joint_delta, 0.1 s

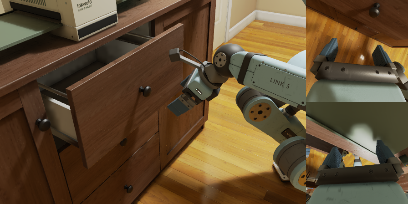R joints 81 39 -71 87 -97 103 -134, 669 -270 931, 0 0 -100, 0 -100 0, 94. L joints 56 45 -76 110 43 -50 40, 603 155 737, 53 -41 -74, -53 -85 9, 94. Torso joints 143. Camera 772 828 1186, -11 -82 -56, -99 16 -4

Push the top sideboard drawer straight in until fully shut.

L468477501470431595474500
